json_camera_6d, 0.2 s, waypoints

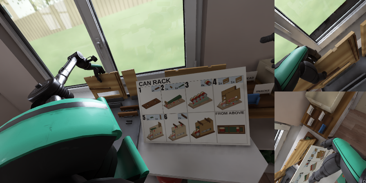R 373 -110 321, -57 23 79, 80 36 48, 96, tips 15 -12 123, 21 106 124, 4 106 125, -13 107 122, -28 104 102. L -245 -88 816, 26 81 53, -27 59 -76, 29, tips 15 -24 125, 21 -69 125, 4 -68 125, -13 -68 122, -27 -69 109. Base. Head 63 27. Camera 521, -25 -80 -54
{"right": {"position": [0.373, -0.110, 0.321], "rotation": [0.175, -0.901, 0.396, 0.801, 0.365, 0.475], "gripper": 0.096, "thumb": [0.015, -0.012, 0.123], "index": [0.021, 0.106, 0.124], "middle": [0.004, 0.106, 0.125], "ring": [-0.013, 0.107, 0.122], "little": [-0.028, 0.104, 0.102]}, "left": {"position": [-0.245, -0.088, 0.816], "rotation": [0.928, -0.049, -0.369, -0.271, 0.590, -0.761], "gripper": 0.029, "thumb": [0.015, -0.024, 0.125], "index": [0.021, -0.069, 0.125], "middle": [0.004, -0.068, 0.125], "ring": [-0.013, -0.068, 0.122], "little": [-0.027, -0.069, 0.109]}, "base": [0.000, 0.000, 0.000], "head": [1.106, 0.463]}

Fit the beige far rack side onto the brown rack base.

{"right": {"position": [0.373, -0.110, 0.321], "rotation": [0.176, -0.901, 0.396, 0.801, 0.365, 0.475], "gripper": 0.096, "thumb": [0.015, -0.012, 0.123], "index": [0.021, 0.106, 0.124], "middle": [0.004, 0.106, 0.125], "ring": [-0.013, 0.107, 0.122], "little": [-0.028, 0.104, 0.102]}, "left": {"position": [-0.239, -0.068, 0.829], "rotation": [0.928, -0.050, -0.370, -0.271, 0.591, -0.760], "gripper": 0.020, "thumb": [0.015, -0.029, 0.125], "index": [0.021, -0.065, 0.125], "middle": [0.004, -0.063, 0.125], "ring": [-0.013, -0.063, 0.122], "little": [-0.027, -0.065, 0.109]}, "base": [0.000, 0.000, 0.000], "head": [1.106, 0.463]}
